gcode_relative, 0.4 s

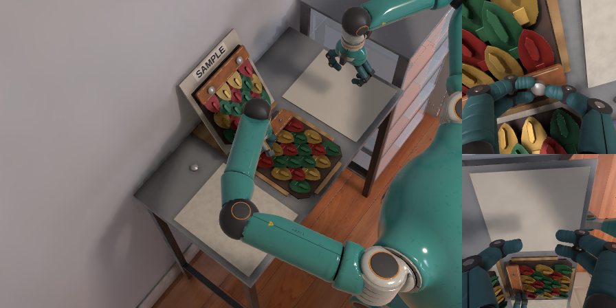R 430 -288 121, 1 0 -100, -99 11 -1, 44, tips 0 -31 129, 12 30 131, -12 30 130. L 561 8 30, 10 -2 -99, 50 87 3, 13, tips 0 16 129, 12 -13 130, -12 -14 130. Base. Camera 72 649 1546, 32 -35 -88, -84 -54 -9

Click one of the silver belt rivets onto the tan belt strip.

T1 G91 G1 X0.0 Y0.0 Z0.0 A0.0 B0.0 C0.0 S43.5
T2 G91 G1 X-0.1 Y-0.1 Z7.6 A0.0 B0.0 C0.0 S0.0
